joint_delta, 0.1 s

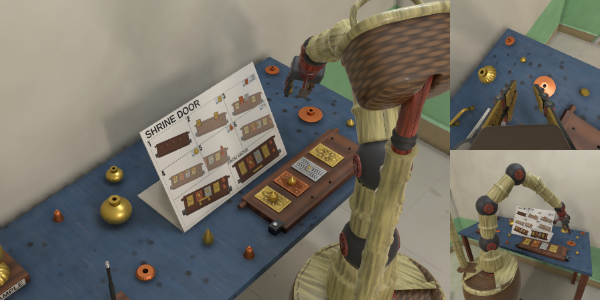R joints 50 6 33 91 3 20 15, 469 -519 120, 33 -38 -87, -89 -42 -16, 40. Torso joints 92. Base. Camera -198 1003 1422, 38 -62 -69, -85 -52 1

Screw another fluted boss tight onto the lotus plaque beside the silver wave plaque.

R502617443375489657366500 B500500500
